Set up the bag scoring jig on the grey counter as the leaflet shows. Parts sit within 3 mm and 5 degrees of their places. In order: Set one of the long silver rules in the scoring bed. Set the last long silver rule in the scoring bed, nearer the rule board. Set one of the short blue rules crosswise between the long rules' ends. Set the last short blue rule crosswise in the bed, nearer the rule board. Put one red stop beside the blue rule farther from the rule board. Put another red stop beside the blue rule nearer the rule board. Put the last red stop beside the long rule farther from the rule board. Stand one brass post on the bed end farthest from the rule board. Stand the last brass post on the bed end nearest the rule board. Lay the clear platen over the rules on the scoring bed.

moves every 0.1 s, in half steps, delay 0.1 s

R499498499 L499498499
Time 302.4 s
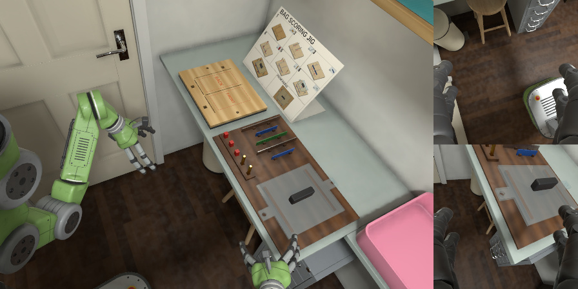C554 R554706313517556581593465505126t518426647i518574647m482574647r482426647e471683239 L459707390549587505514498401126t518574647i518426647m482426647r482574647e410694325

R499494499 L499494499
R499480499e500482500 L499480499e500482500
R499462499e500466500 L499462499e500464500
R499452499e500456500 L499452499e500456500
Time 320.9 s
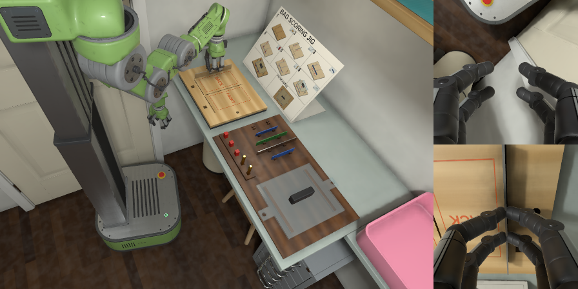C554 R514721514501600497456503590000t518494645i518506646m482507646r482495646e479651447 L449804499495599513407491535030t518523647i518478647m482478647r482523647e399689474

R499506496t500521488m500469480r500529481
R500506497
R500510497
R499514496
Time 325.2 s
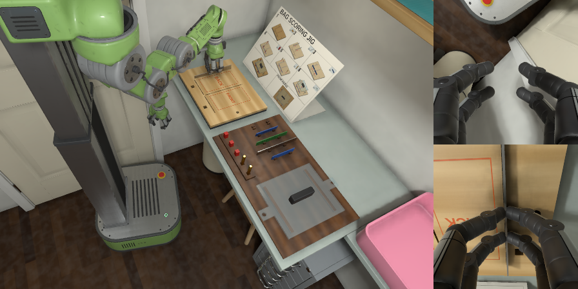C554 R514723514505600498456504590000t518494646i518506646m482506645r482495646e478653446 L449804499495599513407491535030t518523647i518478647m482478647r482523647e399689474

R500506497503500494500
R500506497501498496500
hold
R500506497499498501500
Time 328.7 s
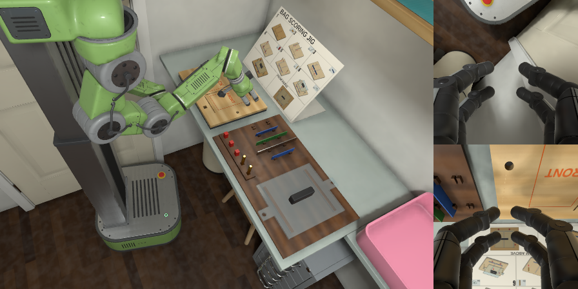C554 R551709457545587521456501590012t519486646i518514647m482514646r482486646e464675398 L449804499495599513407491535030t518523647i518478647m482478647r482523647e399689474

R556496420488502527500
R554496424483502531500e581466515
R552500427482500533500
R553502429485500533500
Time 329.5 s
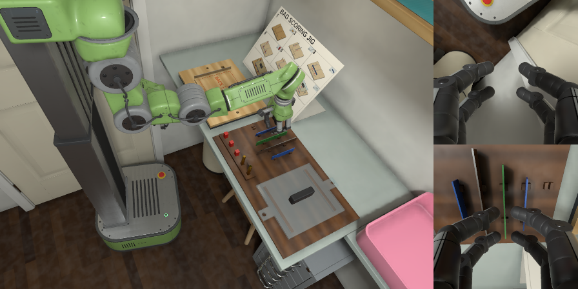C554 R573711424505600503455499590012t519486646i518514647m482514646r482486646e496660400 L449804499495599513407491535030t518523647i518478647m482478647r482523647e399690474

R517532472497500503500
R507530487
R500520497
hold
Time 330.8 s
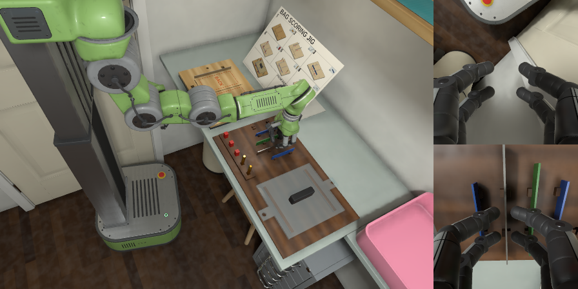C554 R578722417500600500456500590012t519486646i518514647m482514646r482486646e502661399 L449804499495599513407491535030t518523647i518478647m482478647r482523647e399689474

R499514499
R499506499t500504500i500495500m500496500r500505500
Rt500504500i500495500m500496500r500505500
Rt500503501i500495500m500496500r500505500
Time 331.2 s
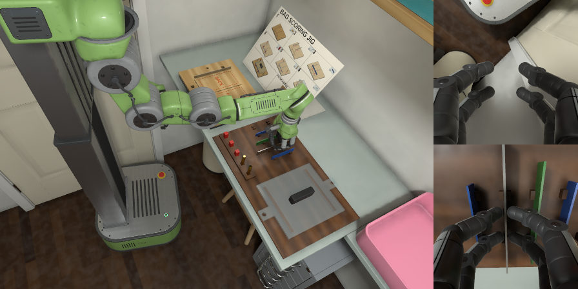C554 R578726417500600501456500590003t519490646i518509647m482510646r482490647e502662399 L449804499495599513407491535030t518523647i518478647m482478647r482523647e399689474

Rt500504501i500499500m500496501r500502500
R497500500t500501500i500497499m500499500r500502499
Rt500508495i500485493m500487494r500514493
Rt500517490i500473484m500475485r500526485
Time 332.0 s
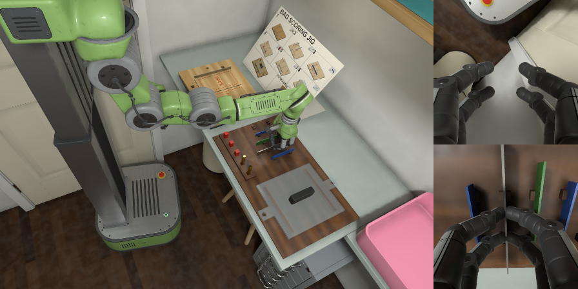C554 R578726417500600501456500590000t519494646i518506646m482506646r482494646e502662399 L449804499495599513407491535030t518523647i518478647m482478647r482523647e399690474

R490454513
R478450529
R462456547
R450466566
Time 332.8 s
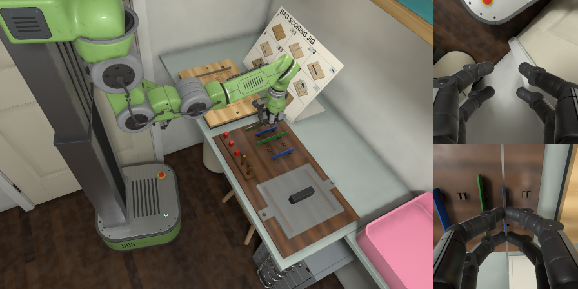C554 R564712436501600500456500590000t519494646i518506646m482506646r482494646e493658406 L449804499495599513407491535030t518523647i518478647m482478647r482523647e399689474

R434498590e475502531
R436500588e476502533
R434500587e479498533
R433500588e478496534
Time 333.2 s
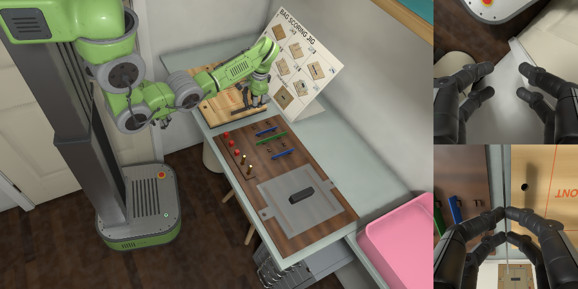C554 R550712456501600500456500590000t519494646i518506646m482506646r482494646e487658412 L449804499495599513407491535030t518523647i518478647m482478647r482523647e398690474

R433502588
R436504585
R439510583
R447518571
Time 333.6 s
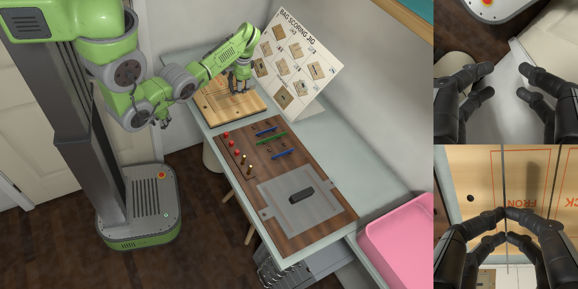C554 R536712475501600500456500590000t519494646i518506646m482506646r482494646e482657420 L449804499495599513407491535030t518523647i518478647m482478647r482523647e399690474

R460526553
R475528531
R487524513
R497516500
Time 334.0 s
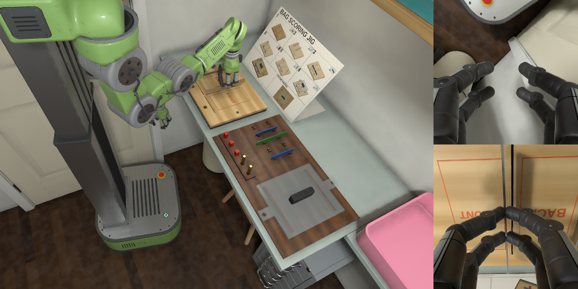C554 R527718487500600500456500590000t519494646i518506646m482506646r482494646e480658426 L449804499495599513407491535030t518523647i518478647m482478647r482523647e399690474

hold
hold
hold
hold
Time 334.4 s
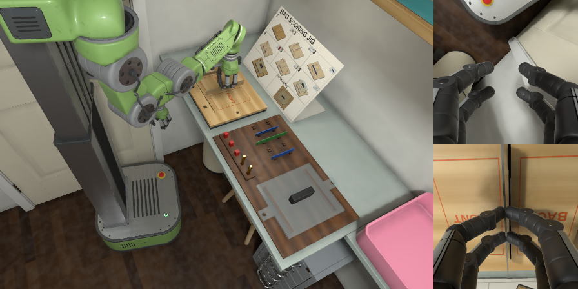C554 R527720488500600500456500590000t519494646i518506646m482506646r482494646e480659426 L449804499495599513407491535030t518523647i518478647m482478647r482523647e399690474

R497498500
R496498501500502500500
R494500503
R496500504503502500500
R496502504
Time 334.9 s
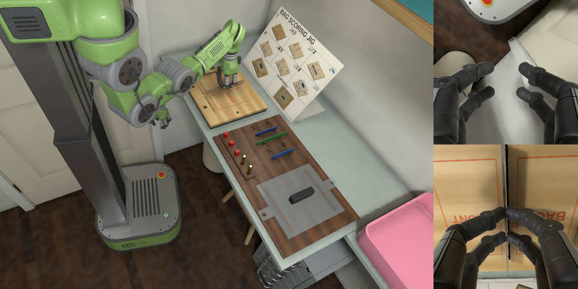C554 R527720488500600500456500590000t519494646i518506646m482506646r482494646e480659427 L449804499495599513407491535030t518523647i518478647m482478647r482523647e399690474

R497504500
R497508497
R499508496
R499510499
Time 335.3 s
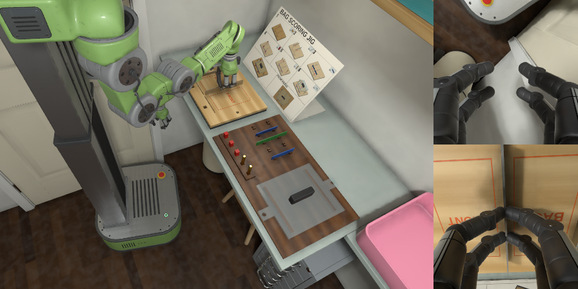C554 R526721489500600501457499590000t519494646i518506646m482506646r482494646e480659426 L449804499495599513407491535030t518523647i518478647m482478647r482523647e399690474

R499508499
R499506499
hold
hold
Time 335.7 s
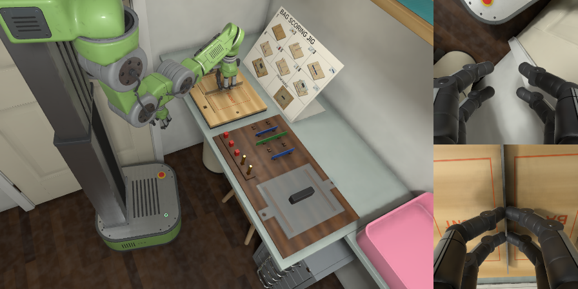C554 R526723489500600501457499590000t519494646i518506646m482506646r482494646e480660427 L449804499495599513407491535030t518523647i518478647m482478647r482523647e399690474

hold
hold
hold
R499498496t500521487i500469480m500469480r500530481
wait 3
Rt500511494i500483491m500483491r500516492
R499500499t500500501i500499500m500499500r500501500
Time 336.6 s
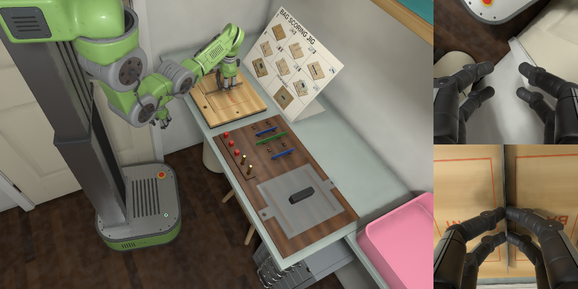C554 R526724489500600501457499590000t519494646i518506646m482506646r482494646e480660426 L449804499495599513407491535030t518523647i518478647m482478647r482523647e399690474

Rt500499500i500501500m500501500r500499500
Rt500499500i500501500m500501500r500499500
R499496496t500499499i500502499m500501499r500499499
R499494496t500498499i500502499m500502499r500498499
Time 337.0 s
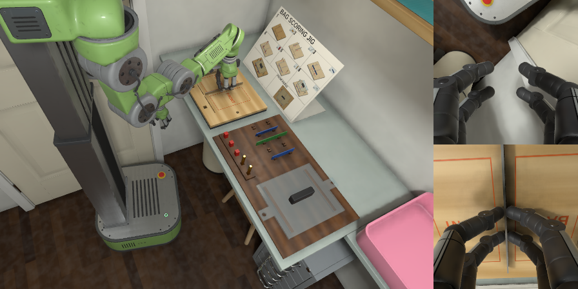C554 R526724489500600501457499590001t519491646i518508647m482509647r482492647e480660426 L449804499495599513407491535030t518523647i518478647m482478647r482523647e399690474

R499484499t500494500i500507500m500505500r500494500
R500472497t500495500i500505500m500505500
R504460487501500496500t500497501
R511458477504500490500
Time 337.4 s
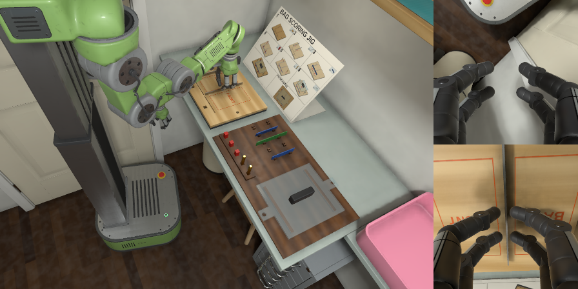C554 R527720489501600502457499590011t519486646i518514646m482513646r482487646e480659426 L449804499495599513407491535030t518523647i518478647m482478647r482523647e399690474

R519464466508500483500
R525474457511500474500
R526482453514500469500m500500501
R526488453517500466500
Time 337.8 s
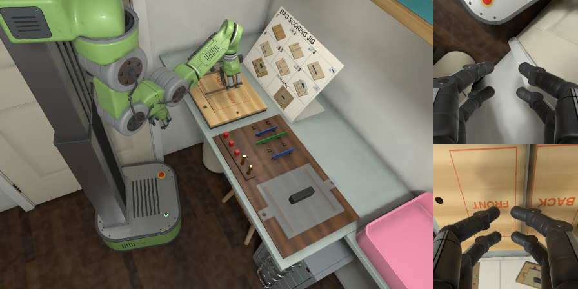C554 R532713482516598509457499590012t519486647i518514646m482514646r482486647e475662418 L449804499495599513407491535030t518523647i518478647m482478647r482523647e399690474

R528494452517500466500
R529496453514502469500
R535496447510500476500
R543496439507500482500
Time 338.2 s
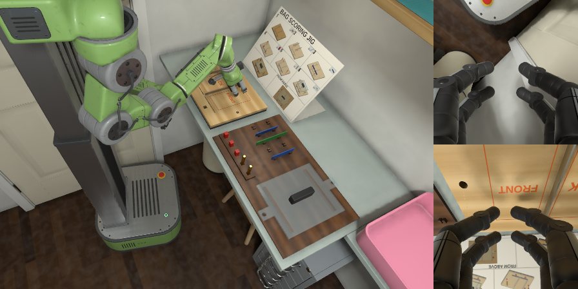C554 R539711472538591519457499590012t519486647i518514646m482514647r482486647e466670405 L449804499495599513407491535030t518523647i518478647m482478647r482523647e399690474

R553498429
R559500423499500499500
R554500430494500509500
R546502442490500516500
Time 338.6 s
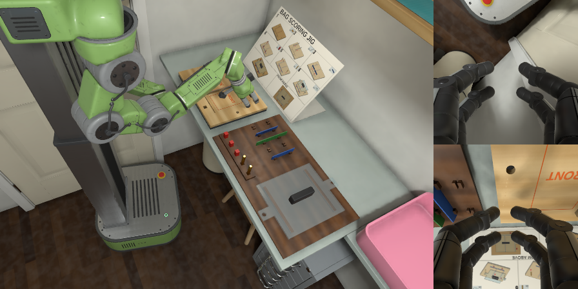C554 R551711457542589521456499590012t519486647i518514646m482514647r482486647e464673398 L449804499495599513407491535030t518523647i518478647m482478647r482523647e399690474

R542500451488500524500
R539500457485500530500
R539500460482500533500
R538504459482500533500
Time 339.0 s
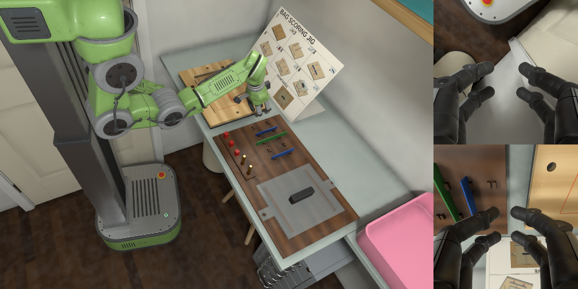C554 R559712446524596512456500590012t519486647i518514646m482514647r482486647e476667402 L449804499495599513407491535030t518523647i518478647m482478647r482523647e399690474

R538504459485500530500
R534508460486500526500
R525518466490500518500
R517526474496500510500
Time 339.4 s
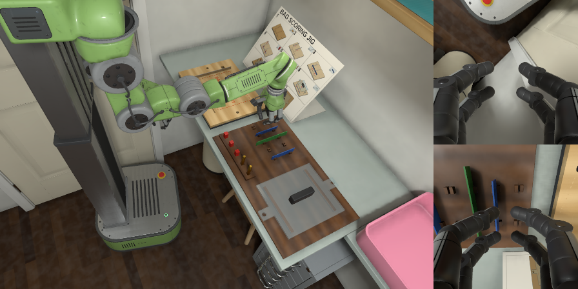C554 R567714438503600501456500590012t519486647i518514646m482514647r482486647e493658406 L449804499495599513407491535030t518523647i518478647m482478647r482523647e399690474

R508526486497500503500
R501520496
R499512499
hold
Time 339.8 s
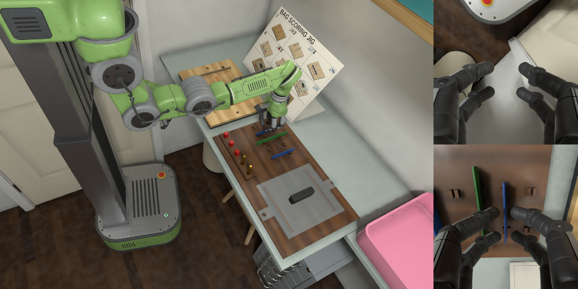C554 R569719435499600500456500590012t519486647i518514646m482514647r482486647e497658406 L449804499495599513407491535030t518523647i518478647m482478647r482523647e398690474

hold
hold
hold
R497498500
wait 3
R499506501
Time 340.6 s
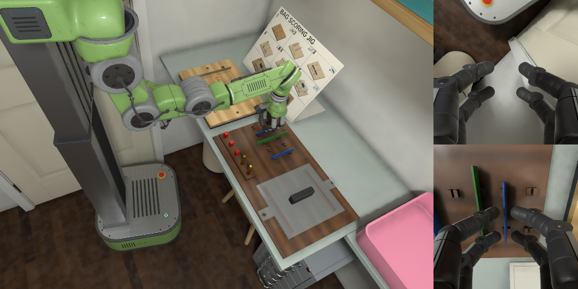C554 R569719435500600500456500590012t519486647i518514646m482514647r482486647e497658406 L449804499495599513407491535030t518523647i518478647m482478647r482523647e399690474

R499514501
R497522500
R499526499t500503500i500498500m500496500r500503500
R499522499t500505500i500496500m500494500r500505500
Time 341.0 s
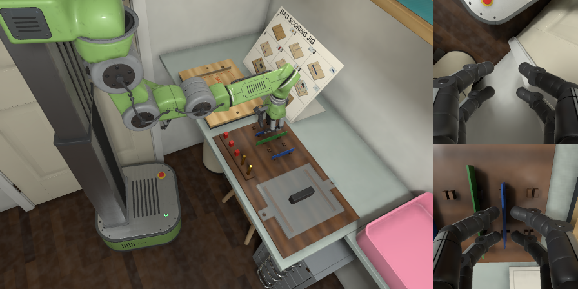C554 R568723435500600500456500590012t519486647i518514646m482514647r482486647e497659406 L449804499495599513407491535030t518523647i518478647m482478647r482523647e399690474

R500514500501500499500t500505500m500494500r500505500
Rt500505500i500496501m500494500r500505500
Rt500505500i500496501m500494500r500505500
Rt500503500i500495500m500498499r500505500
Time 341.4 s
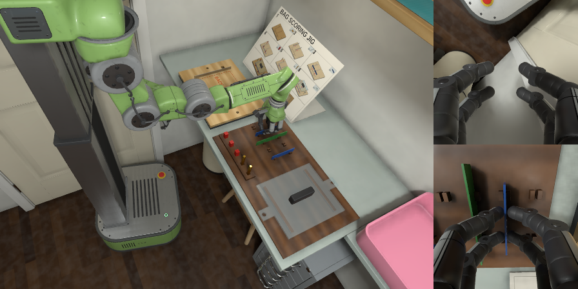C554 R569726435500600500456500590002t519492647i518510647m482508647r482491647e497661406 L449804499495599513407491535030t518523647i518478647m482478647r482523647e399690474

Rt500504498i500494497m500492496r500506497
Rt500513493i500482490m500479489r500518490
Rt500521488i500472482m500469481r500529482
R497496500t500523486i500469480m500466478r500532479
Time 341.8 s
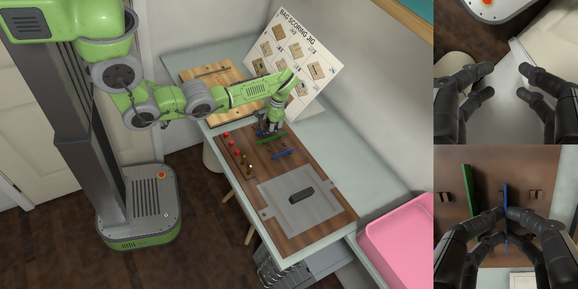C554 R569726435500600500456500590000t519494646i518507646m482506647r482493646e497661406 L449804499495599513407491535030t518523647i518478647m482478647r482523647e399690474

R497486500
R496474501i500470481r500531480
R487458507500498500500
R476450513500494500500e487490504
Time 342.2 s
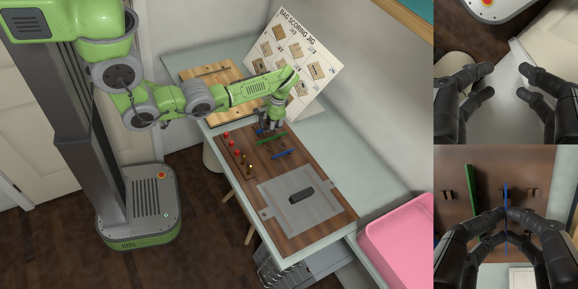C554 R568722436500600500455500590000t519495646i518507646m482506646r482494646e497660406 L449804499495599513407491535030t518523647i518478647m482478647r482523647e398690474

R459452527500484500500e476496507
R445462539499474501500
R441474543499468501500
R442484542499464501500
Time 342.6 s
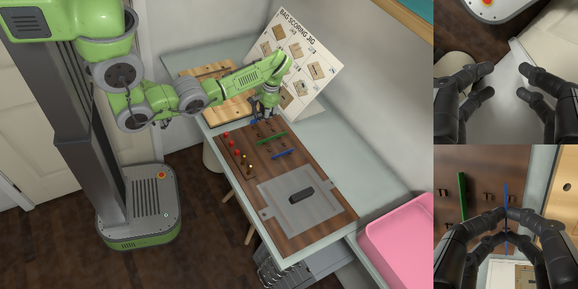C554 R561714441501600500446500584000t519495646i518507646m482506646r482494646e491659407 L449804499495599513407491535030t518523647i518478647m482478647r482523647e399689474

R444490540501462501500
R447494540501462501500
R448496539499462501500
R445498539499460501500
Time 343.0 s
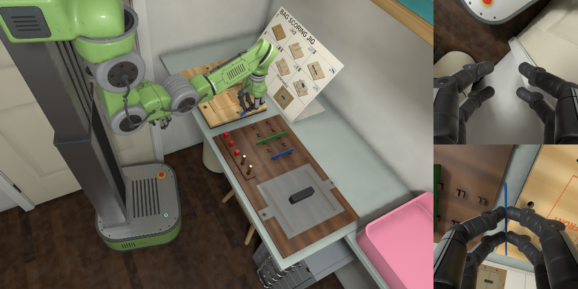C554 R548711451501600500423501564000t519495646i518507646m482506646r482494646e484660409 L449804499495599513407491535030t518523647i518478647m482478647r482523647e399689474

R445498539501462501500
R447500537501462501500
R447500537500462500500
R445498539500462500500
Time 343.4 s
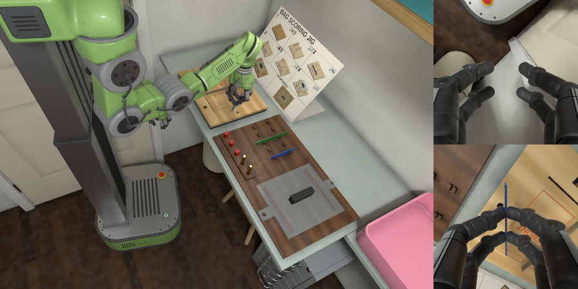C554 R538711459501600500409500542000t519495646i518507646m482506646r482494646e479661410 L449804499495599513407491535030t518523647i518478647m482478647r482523647e399689474

R447498540501462501500
R448500539500462503500
R447500537499462501500
R447500537500462500500
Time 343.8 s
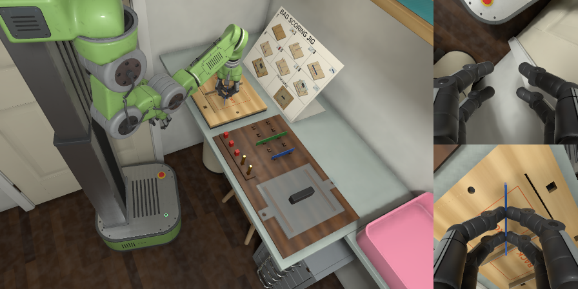C554 R525711468500600500401500511000t519495646i518507646m482506646r482494646e474662412 L449804499495599513407491535030t518523647i518478647m482478647r482523647e399689474

R448500539501462501500
R448500539501462501500
R447500540500462500500
R444504540500462500500
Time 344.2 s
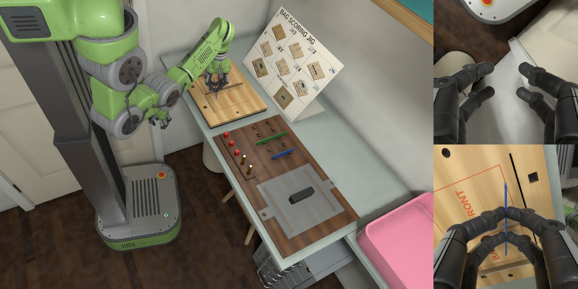C554 R514712477500600500402500483000t519495646i518507646m482506646r482494646e471663415 L449804499495599513407491535030t518523647i518478647m482478647r482523647e399689474

R440508544501464501500
R435514546501468501500
R444522540500478500500
R456530530500488500500
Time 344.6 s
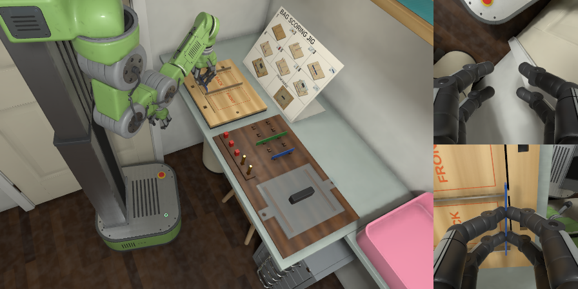C554 R501714487500600500409500459000t519495646i518507646m482506646r482494646e467664419 L449804499495599513407491535030t518523647i518478647m482478647r482523647e399689474

R475528517
R492522503
R499512499
Rt500521487i500471482m500467478r500532479
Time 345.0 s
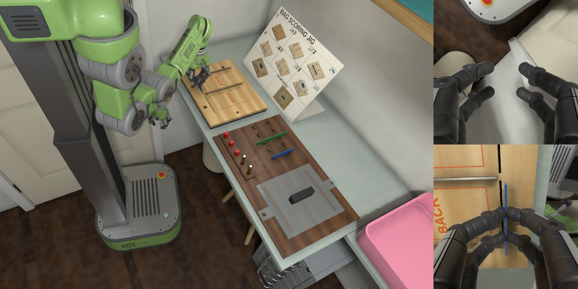C554 R497720490500600499410500456000t519495646i518507646m482506646r482494646e465666421 L449804499495599513407491535030t518523647i518478647m482478647r482523647e399689474

hold
hold
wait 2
R501500499501498501500
R506500500501496504500
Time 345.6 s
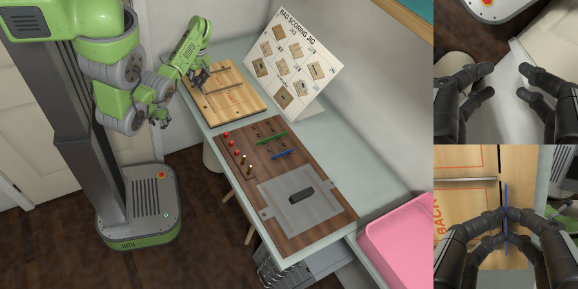C554 R497720490500600500410500456000t519495646i518507646m482506646r482494646e465667421 L449804499495599513407491535030t518523647i518478647m482478647r482523647e399689474

R507500501500496506500
R507502501499498504500
R503504500
R500508497
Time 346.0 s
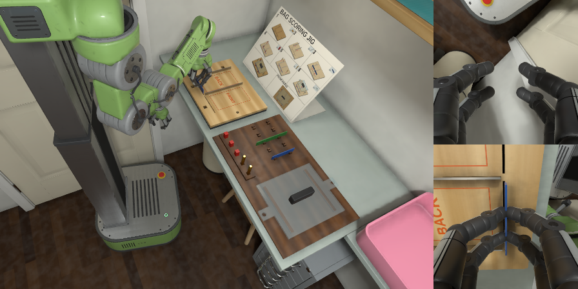C554 R498720491497600500411497454000t519495646i518507646m482506646r482494646e467666422 L449804499495599513407491535030t518523647i518478647m482478647r482523647e399689474

R500508497
R500508497
R499508499
R499510499
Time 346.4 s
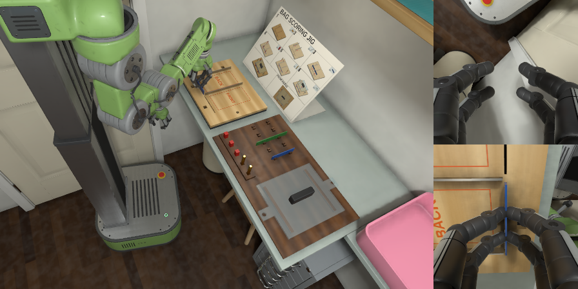C554 R498722491497600500411497454000t519495646i518507646m482506646r482494646e467667422 L449804499495599513407491535030t518523647i518478647m482478647r482523647e399689474

hold
hold
hold
hold
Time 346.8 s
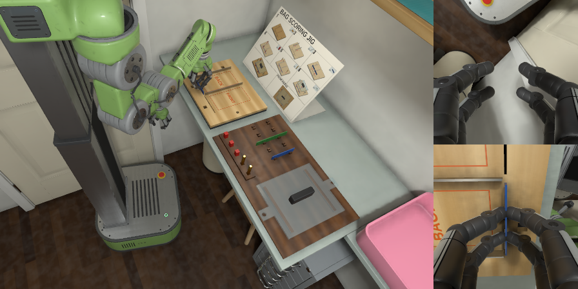C554 R498724491497600500411497454000t519495646i518507646m482506646r482494646e467668422 L449804499495599513407491535030t518523647i518478647m482478647r482523647e399689474

hold
hold
R500500497
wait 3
Rt500511495i500484493m500482491r500518491
R500500497t500501500i500499500m500499500r500501500
Rt500499500i500501500m500501500r500499500
Rt500499499i500501499m500501499r500499499
Rt500498499i500501499m500501499r500499499
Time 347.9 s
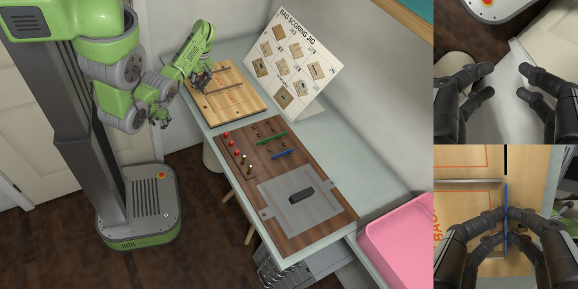C554 R498724491497600500411497454000t519493647i518509647m482508647r482492647e467668422 L449804499495599513407491535030t518523647i518478647m482478647r482523647e399689474

R499494499t500498499i500502499m500502499r500498499
R499482499t500494500i500506500m500507500r500494500
R500472497m500506500
R506460489501502501500t500496501i500503501
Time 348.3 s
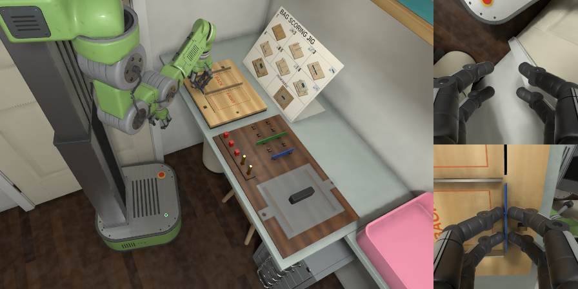C554 R498722491497600500411497454005t519490646i518511646m482511646r482489646e467667422 L449804499495599513407491535030t518523647i518478647m482478647r482523647e399689474

R515452479503504503500
R534456463511508506500
R548466449517514508500e509506456
R552478441521520510500e507514448
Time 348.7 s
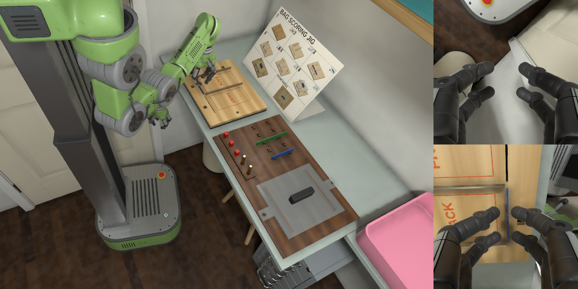C554 R502713487495600504410497456013t519486646i518514647m482515646r482486646e468664418 L449804499495599513407491535030t518523647i518478647m482478647r482523647e399689474

R550486443524524510500e501514445
R549492447526528508500e495516448
R546494450524530507500e492520453 Le497500500
R543498450523530505500
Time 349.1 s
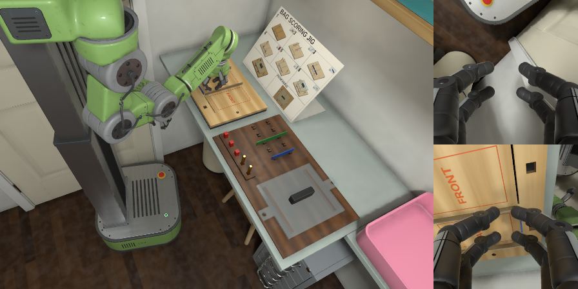C554 R513710476491597523404497472012t519486647i518514647m482515646r482485646e468668407 L449804499495599513407491535030t518523647i518478647m482478647r482523647e398690474

R542500451523530503500
R543502450521530501500
R546500447520532500500
R549500444514536500500
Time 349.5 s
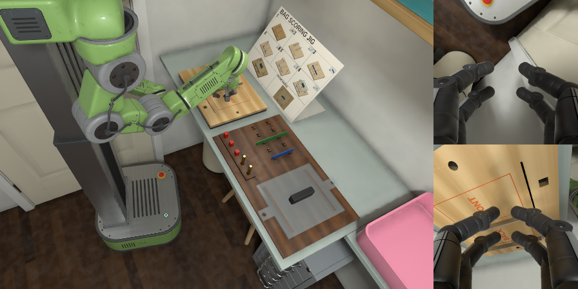C554 R522710467494592539400497491012t519486647i518514647m482515646r482485646e465672398 L449804499495599513407491535030t518523647i518478647m482478647r482523647e398690474

R552500441508538497500
R555500441503538497500
R556500443501538499500
R556498443499540499500
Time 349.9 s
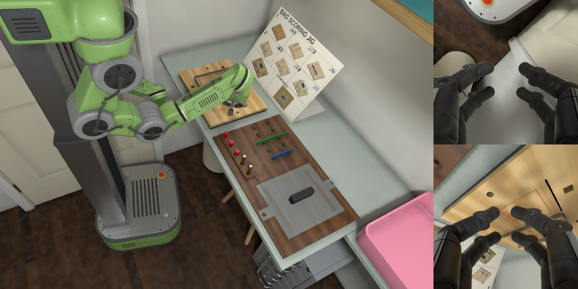C554 R535709454508588547402497521012t519486647i518514647m482515646r482485646e462674393 L449804499495599513407491535030t518523647i518478647m482478647r482523647e398690474

R556498443499540499500
R555498444496538499500
R555500444493538501500
R552498447489536506500
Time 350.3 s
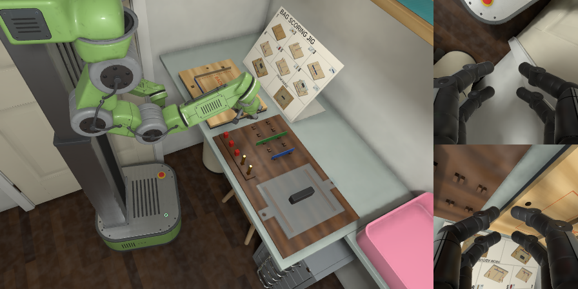C554 R548709441521588542412498548012t519486647i518514647m482515646r482485646e464674391 L449804499495599513407491535030t518523647i518478647m482478647r482523647e398690474

R549498453485534510500
R548498457480532514500
R546498459479530516500
R546498459480530517500
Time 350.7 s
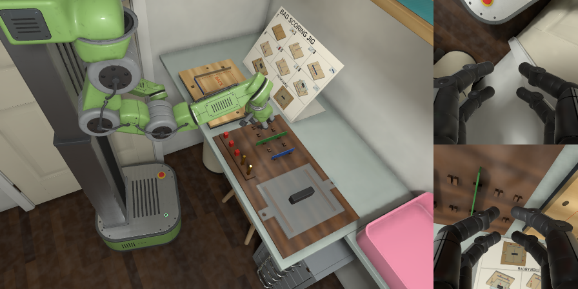C554 R559710430523593527427498569012t519486647i518514647m482515646r482485646e473671393 L449804499495599513407491535030t518523647i518478647m482478647r482523647e398690474

R546500459482528519500
R549500456483528520500
R553502451483526520500
R557510447485522521500
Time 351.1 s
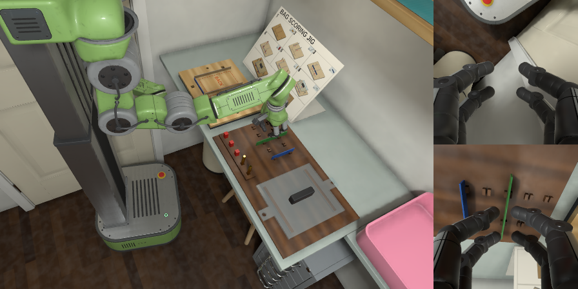C554 R569710421513599511444499583012t519486647i518514647m482515646r482485646e488663396 L449804499495599513407491535030t518523647i518478647m482478647r482523647e398690474

R556516446487516519500
R543524456492510511500
R525532471
R510532487499502499500
